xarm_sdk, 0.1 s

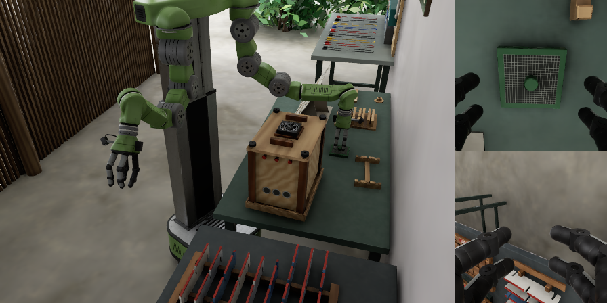R 330 -665 351, 26 -51 -82, -39 72 -57, 37, tips 18 -26 147, 18 27 146, -18 26 147, -18 -26 146. L 494 424 66, 0 0 -100, 42 -91 0, 104, tips 18 60 146, 18 -60 147, -18 -60 147, -18 60 147. Base. Camera 1280 -1134 1085, -60 59 -54, 72 69 -4
right.set_servo_cartesian([330.1, -664.8, 351.3, -145.1, -0.4, -151.9])
right.set_gripper_position(252)
right.move_thumb(18.5, -26.5, 146.6)
right.move_index(18.4, 26.8, 146.5)
right.move_middle(-18.4, 26.0, 146.6)
right.move_ring(-18.4, -26.4, 146.5)
left.set_servo_cartesian([493.9, 424.1, 65.9, -179.8, 0.1, 24.9])
left.set_gripper_position(698)
left.move_thumb(18.3, 60.1, 146.4)
left.move_index(18.4, -59.5, 146.9)
left.move_middle(-18.4, -59.7, 147.0)
left.move_ring(-18.4, 59.8, 146.5)
base.move(0.0, 0.0, 0.0)

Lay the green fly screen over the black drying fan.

right.set_servo_cartesian([329.8, -664.6, 351.6, -145.2, -0.4, -151.9])
right.set_gripper_position(251)
right.move_thumb(18.5, -26.6, 146.5)
right.move_index(18.4, 27.3, 146.7)
right.move_middle(-18.4, 25.6, 146.7)
right.move_ring(-18.4, -25.8, 146.5)
left.set_servo_cartesian([493.7, 424.8, 57.4, -179.8, 0.1, 25.0])
left.set_gripper_position(702)
left.move_thumb(18.0, 60.5, 146.3)
left.move_index(18.4, -59.8, 146.9)
left.move_middle(-18.4, -60.1, 146.9)
left.move_ring(-18.4, 60.2, 146.5)
